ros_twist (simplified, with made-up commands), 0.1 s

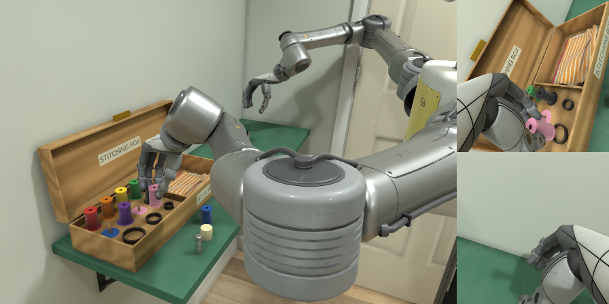R 592 -372 167, 18 8 -98, 92 -36 14, 47, tips 13 19 134, 25 82 136, 7 82 136, -12 83 132. L 647 242 131, 20 18 -96, -76 65 -4, 20, tips 16 -32 134, 25 -67 135, 6 -70 136, -11 -63 131. Base. Camera 296 808 498, 29 -87 -39, -95 -32 3

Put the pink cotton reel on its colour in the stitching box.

right_twist: {linear: {x: 0.000, y: 0.000, z: 0.000}, angular: {x: 0.00, y: 0.00, z: 0.00}}
right_gripper: {position: 0.047}
right_thumb: {thumb_x: 0.000, thumb_y: 0.000, thumb_z: 0.000}
right_index: {index_x: 0.000, index_y: 0.000, index_z: 0.000}
right_middle: {middle_x: 0.000, middle_y: 0.000, middle_z: 0.000}
right_ring: {ring_x: 0.000, ring_y: 0.000, ring_z: 0.000}
left_twist: {linear: {x: 0.053, y: -0.039, z: 0.002}, angular: {x: 0.02, y: -0.01, z: 0.60}}
left_gripper: {position: 0.005}
left_thumb: {thumb_x: 0.000, thumb_y: 0.000, thumb_z: 0.000}
left_index: {index_x: 0.000, index_y: 0.000, index_z: 0.000}
left_middle: {middle_x: 0.000, middle_y: 0.000, middle_z: 0.000}
left_ring: {ring_x: 0.000, ring_y: 0.000, ring_z: 0.000}
cmd_vel: {linear: {x: 0.000, y: 0.000}, angular: {z: 0.00}}
